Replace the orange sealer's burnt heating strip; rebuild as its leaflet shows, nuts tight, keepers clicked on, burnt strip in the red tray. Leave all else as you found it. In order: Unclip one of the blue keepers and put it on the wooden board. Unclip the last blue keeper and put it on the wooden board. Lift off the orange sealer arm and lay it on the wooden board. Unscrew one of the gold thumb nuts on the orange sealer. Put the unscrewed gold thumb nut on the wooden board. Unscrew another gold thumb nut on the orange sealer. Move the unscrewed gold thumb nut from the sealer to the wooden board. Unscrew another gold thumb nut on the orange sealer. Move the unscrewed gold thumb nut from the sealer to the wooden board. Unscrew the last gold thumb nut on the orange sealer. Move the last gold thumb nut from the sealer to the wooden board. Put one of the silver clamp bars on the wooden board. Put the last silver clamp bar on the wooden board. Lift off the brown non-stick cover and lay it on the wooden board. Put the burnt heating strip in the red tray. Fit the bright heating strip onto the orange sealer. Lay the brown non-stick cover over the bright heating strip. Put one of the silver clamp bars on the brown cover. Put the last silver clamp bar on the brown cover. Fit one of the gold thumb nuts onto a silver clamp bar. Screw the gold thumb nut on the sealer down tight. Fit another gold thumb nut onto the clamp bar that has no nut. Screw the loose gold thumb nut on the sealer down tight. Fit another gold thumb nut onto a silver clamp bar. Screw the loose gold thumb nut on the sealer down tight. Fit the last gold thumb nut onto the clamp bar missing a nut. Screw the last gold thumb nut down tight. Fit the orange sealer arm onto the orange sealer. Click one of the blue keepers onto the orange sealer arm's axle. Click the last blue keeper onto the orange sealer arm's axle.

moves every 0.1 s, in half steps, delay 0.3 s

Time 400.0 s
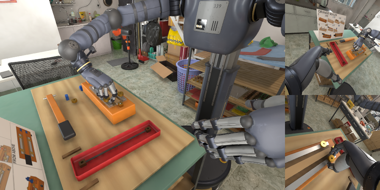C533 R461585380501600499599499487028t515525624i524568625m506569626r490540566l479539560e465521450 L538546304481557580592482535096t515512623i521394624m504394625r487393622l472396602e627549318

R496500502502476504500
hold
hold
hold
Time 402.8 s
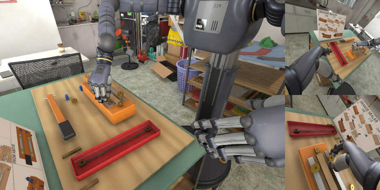C533 R461586381500600500462500407019t514530624i524564625m506563625r490541557l478541551e460506477 L538546304481557580592482535096t515512623i521394624m504394625r487393622l472396602e627548319

R500498500503602501500e508524423
R502498499503606501500e513518411
R502498499503606501500
R500498500503606501500e525526412
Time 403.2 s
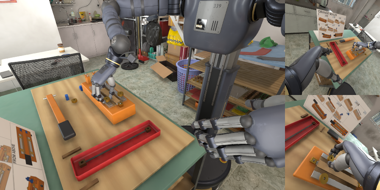C533 R461585381501600500411500454018t515529624i524563625m506562625r490543556l478542551e460512466 L538546304481557580592482535096t515512623i521394624m504394625r487393622l472396602e627548319

R500498500502606499500
R502498499502606499500e532520424
R502500499502604499500t503513497i499496499e533486418
R500498500502604499500e533466423
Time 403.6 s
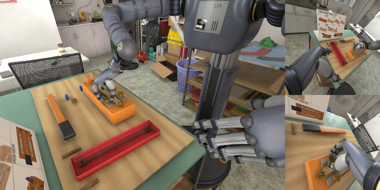C533 R461585380500600499405500532019t514528624i524563625m506562625r490543556l478542551e465518448 L538546304481557580592482535096t515512623i521394624m504394625r487393622l472396602e627549318

R500498500502590499500e529484444
R500498500502550499500
hold
R501498502501502497500
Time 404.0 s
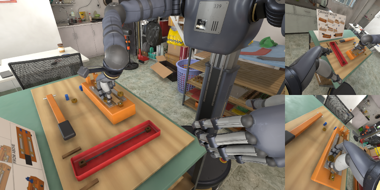C533 R461586380499600499452500588019t514529624i523563625m506562625r490543556l478542551e472515434 L538546304481557580592482535096t515512623i521394624m504394625r487393622l472396602e627548318

hold
R500498500t502507498i500497499m500496498
R500498500501496497500t500501500i500499500m500499500
R500498500501478497500t500499500i500501500m500501500
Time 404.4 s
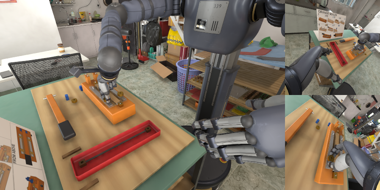C533 R461585380499600500457500590019t514529624i523563625m506562625r490543556l478542551e472515433 L538546304481557580592482535096t515512623i521394624m504394625r487393622l472396602e627549319

R500498500500440500500t500498500i500503500m500503500
R500500500500410500500t500497500i500503500m500504500e474470541
R501500502502400499500 Le500502500
R501498502502398499500t500499500i500502500m500502500r500500501l500500501
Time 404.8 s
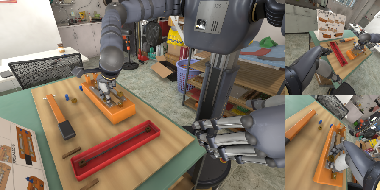C533 R461585380499600500438500579022t514527624i524565625m506565625r490543556l478542551e470513436 L538546304481557580592482535096t515512623i521394624m504394625r487393622l472396602e627549318

R501498502499398498500r500500503l500499503
R502502504499398498500t501500500m500501500r500500503l500498504e475474572
R501502502500398500500r500499503l501498505
R500500500500398500500r500497504l500500503e482480580
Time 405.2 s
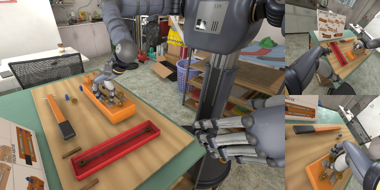C533 R461585380500600500401500512027t514525624i524568625m506568625r490542557l478542552e464506448 L538546304481557580592482535096t515512623i521394624m504394625r487393622l472396602e627549318

R500500500499398498500r500497504l500500503
R499500503499402498500r500498503e492480573
R499502503499408498500r500500502
R497500499499416498500r500500502l501500501e503462519
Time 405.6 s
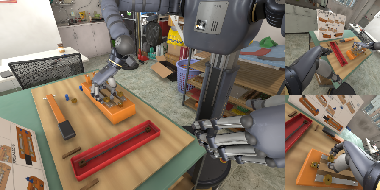C533 R461585380500600501422500438028t514525624i524568625m506568625r490540562l478540557e461501465 L538546304481557580592482535096t515512623i521394624m504394625r487393622l472396602e627549318

R497498499499436498500
R496498497499456498500r500501501
R497500499499466498500r500501501l500499501e507472483
R497498499498470501500e502494495
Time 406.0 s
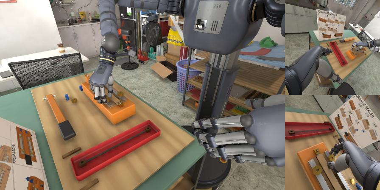C533 R462585381500600501473501404028t514525624i524568625m506568625r490539565l479540558e461493471 L538546304481557580592482535096t515512623i521394624m504394625r487393622l472396602e627549318

R497498499498468501500e494524515
R498500501500466500500
R500500500500460500500e488580536
R500502500500448500500e490598533
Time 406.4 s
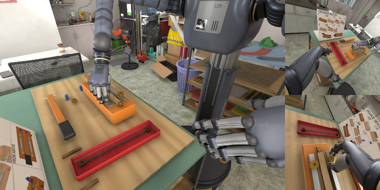C533 R461585380500600500498500400028t514525624i524568625m506568625r490540566l478539559e461492470 L538546304481557580592482535096t515512623i521394624m504394625r487393622l472396602e627549319

R499502503500442500500e498594513
R498500501500436500500
R498500501500422500500
R502498499500406500500
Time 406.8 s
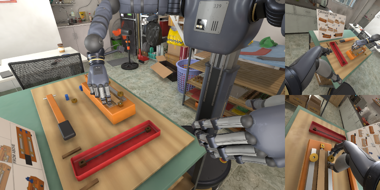C533 R461585380500600500534500406028t514525624i524568625m506568625r490540566l478539559e460510476 L538546304481557580592482535096t515512623i521394624m504394625r487393622l472396602e627549318

R502500499500400500500
R501500497500398500500
R500502500500396500500e531504390
R500502500501402502500e536490390
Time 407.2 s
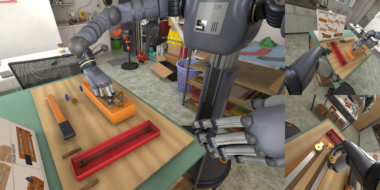C533 R461585380500600500585500448028t514525624i524568625m506568625r490540566l478539559e462520463 L538546304481557580592482535096t515512623i521394624m504394625r487393622l472396602e627549318

R500500500501428502500
R500500500501456502500
R498500501502478504500
hold
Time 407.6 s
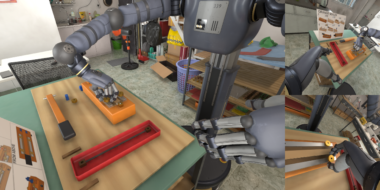C533 R462585380501600499599499514028t514525624i524568625m506568625r490540566l478539559e468520442 L538546304481557580592482535096t515512623i521394624m504394625r487393622l472396602e627549319

hold
hold
Rt500505500i500495500m500495500
hold
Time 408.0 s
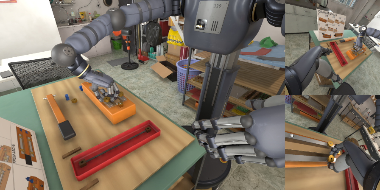C533 R461585380500600500597500523028t515525624i524568625m506568625r490540566l478539559e469520439 L538546304481557580592482535096t515512623i521394624m504394625r487393622l472396602e627549319

R498500501500504500500i500495500m500495500
R501500502500508500500t500499500i500495500m500495500
R501500502500520500500t501503499i500498499m500498499
R500500500500536500500t501509498i499497499m500497498r500500499l501500499e483496532
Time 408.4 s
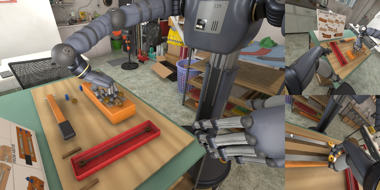C533 R461585380500600500598500522021t515528625i524564626m506564626r490540566l478539559e469520439 L538546304481557580592482535096t515512623i521394624m504394625r487393622l472396602e627549319

R498500501500564500500t502515496i499496498m500495497r500500497l501500497
R498500501500590500500
R498500501499600498500i499494499m500493498r500500497l501500497e470492605
R501498502497602499500i499494498r500500497l501500498
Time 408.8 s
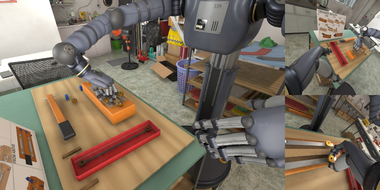C533 R461586380500600501600501492019t515529624i524563625m506563625r490540565l479539558e465519448 L538546304481557580592482535096t515512623i521394624m504394625r487393622l472396602e627549318

R500500500498600501500r500500497l500500498
R500500500500596500500t502512497i499494498r500500497l500500498e490466574
R500498500500580500500
R500498500498564501500m499493497r500501497l500501498e496448527
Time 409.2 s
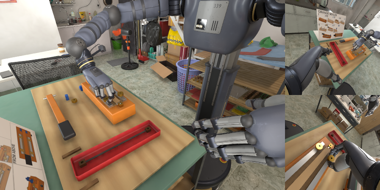C533 R461586380500600501566501425019t514529624i524562625m507564626r490540561l479539555e460517470 L538546304481557580592482535096t515512623i521394624m504394625r487393622l472396602e627548319

R500500500498558501500
R498500501500554500500
R501498502500550500500r499501499l500501499
R501500502500546500500e502476495
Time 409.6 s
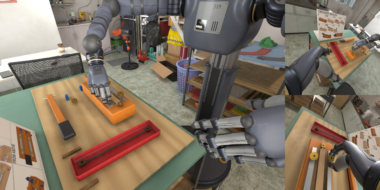C533 R461586380500600500518500402019t515529624i524562625m506563625r491541558l479540553e460506476 L538546304481557580592482535096t515512623i521394624m504394625r487393622l472396602e627549318

R501500502502544499500e499514510
R501500502502546499500r500501499l500501499e497544515
R501500502500562500500e499566514 Le499498498
R500500500500584500500
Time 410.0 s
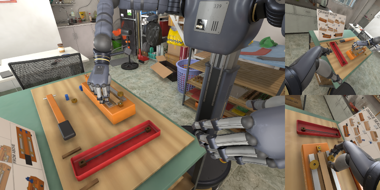C533 R461586380500600501483501401018t514529624i524562625m506564625r490541557l478541552e460501476 L538546304481557580592482535096t515512623i521394624m504394625r487393622l472396602e627549318

R498500501500598500500
R500500500501602502500
R500498500501576502500
R500498500501534502500
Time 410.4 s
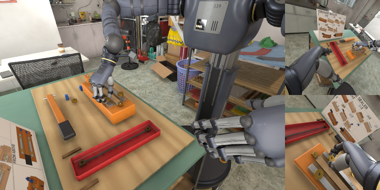C533 R461586380501600500432500427018t514529624i524563625m506564625r490542556l478542551e460513474 L538546304481557580592482535096t515512623i521394624m504394625r487393622l472396602e627548318

hold
R499498503t505512497r500501500
hold
hold
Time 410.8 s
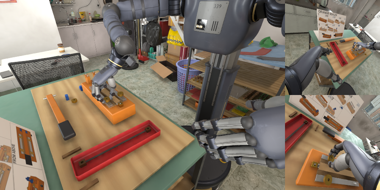C533 R461586380500600500411500454018t513529624i524562625m506564625r490542556l478542551e461516467 L538546304481557580592482535096t515512623i521394624m504394625r487393622l472396602e627548318

R500498500500512500500t505515496i498493498m500492497e501494488
R500498500500526500500t506522493i498490497m500488495
R500498500500544500500t506523492i498489496
R500500500500558500500
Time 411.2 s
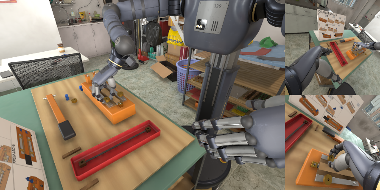C533 R461586380500600500410500457018t513529624i524562625m506563625r490543556l478542551e461515466 L538546304481557580592482535096t515512623i521394624m504394625r487393622l472396602e627549318

R500498500502562499500e513510448
R501498502502560499500t507523492
R501498502500558500500
R499498503500558500500
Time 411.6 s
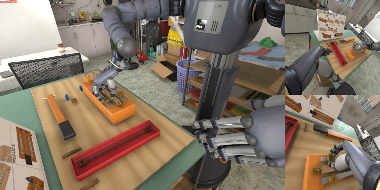C533 R461586380500600500400500495017t512530624i525561625m506563625r490543556l478542551e463518457 L538546304481557580592482535096t515512623i521394624m504394625r487393622l472396602e627549318

R499498503501556502500
R501498502503550501500t511523492e517504459
R502498504502532499500
R502498504
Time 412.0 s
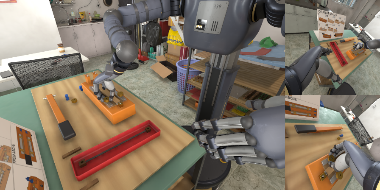C533 R461586380500600500408500538016t510530624i525561625m506563625r490543556l478542551e466522447 L538546304481557580592482535096t515512623i521394624m504394625r487393622l472396602e627549318

Rt514523492i497489496m499488494
hold
hold
Rm500491496
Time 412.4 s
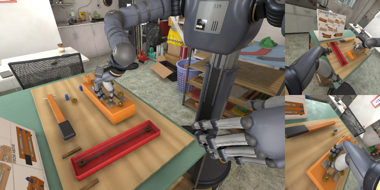C533 R461586381500600500414500551016t512530624i525562625m506561625r490543556l478542551e467522444 L538546304481557580592482535096t515512623i521394624m504394625r487393622l472396602e627548318

R499498498
R498496496
hold
Rt513523491
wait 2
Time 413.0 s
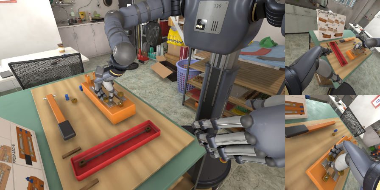C533 R461586381501600501414500550016t512530624i525562625m506561624r490543556l478542551e467522444 L538546304481557580592482535096t515512623i521394624m504394625r487393622l472396602e627549318

R498498496498514501500t514523491i496487495e503482485
R498498496498532501500e508476473
R498498496500556500500e517474459
R498498496500574500500e523476446
R498498496500566500500
R499496498500548500500
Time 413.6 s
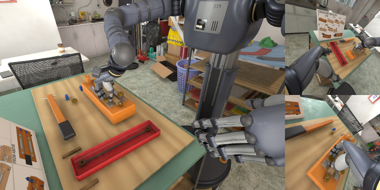C533 R461586381500600500423500564016t512530624i523562625m506561624r490543556l478542551e469518439 L538546304481557580592482535096t515512623i521394624m504394625r487393622l472396602e627548318

R499498498500526500500
R499498498500510500500
hold
hold
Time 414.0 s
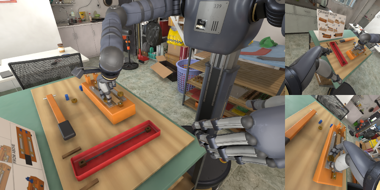C533 R461586380500600500455500589017t510530623i523562625m506563625r490543556l478542551e472518434 L538546304481557580592482535096t515512623i521394624m504394625r487393622l472396602e627548318

R500500500500500500500
hold
hold
hold
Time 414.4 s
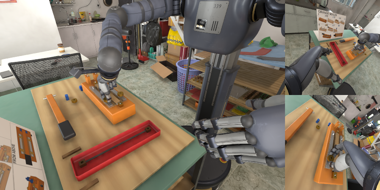C533 R462586380500600501456500590016t510531623i524563625m506562624r490543556l478542551e472518434 L538546304481557580592482535096t515512623i521394624m504394625r487393622l472396602e627548318

R500500500500500500500
hold
hold
hold
Rt514522492
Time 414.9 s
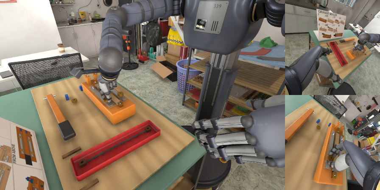C533 R462586381500600501454499589016t511531623i524563625m506561624r490543556l478542551e472518434 L538546304481557580592482535096t515512623i521394624m504394625r487393622l472396602e627548318

Rt508511497i499493498m500496498
Rt500499500i500501500m500501500
Rt500498500i500502500m500502500
Rt501497500i499503500m500502500
Rt501497500i500503500m500503500
Rt501497500i500503500m500503500
Rm500503500
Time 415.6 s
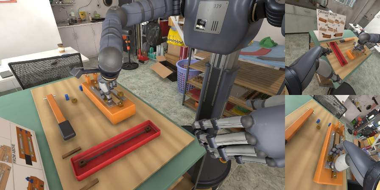C533 R462586380500600501455500589021t510528623i524566625m506563624r490543556l478542551e472518434 L538546304481557580592482535096t515512623i521394624m504394625r487393622l472396602e627548318

Rt502498500r500499502l500499502
Rt503499501m500502501r500497504l500499503
Rt503499501m500502501r500498506l501498506
Rr500499504l500499504
Rt502500500l500500503
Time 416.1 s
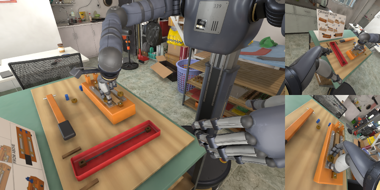C533 R462586380500600501455500589028t512525623i524569625m506567624r490542557l478541552e472518434 L538546304481557580592482535096t515512623i521394624m504394625r487393622l472396602e627548318

Rt501500500r500500502l500500502
hold
Rr500500502
R501500502498504501500i500501500r500500502l501500501
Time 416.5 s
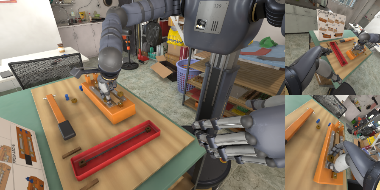C533 R462586380500600501455500589029t515524624i524569625m506569625r490540563l478540558e472518434 L538546304481557580592482535096t515512623i521394624m504394625r487393622l472396602e627548318

R501500502498506501500r500500502
hold
Rl500499501
hold
R498500501500498500500t500499500i500501500m501502500
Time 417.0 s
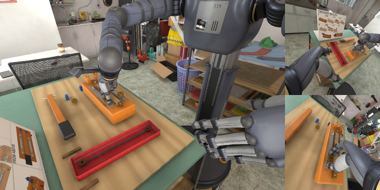C533 R462586381500600500458500591030t515524624i524570625m506569625r490540566l479539559e472518434 L538546304481557580592482535096t515512623i521394624m504394625r487393622l472396602e627548318

R497498499500494500500
R497496499500484500500m500501500
R497494499500464500500e491472512
R496486502500448500500e484456518
R486466508500448500500e479452532
R470454516500450500500e472452549
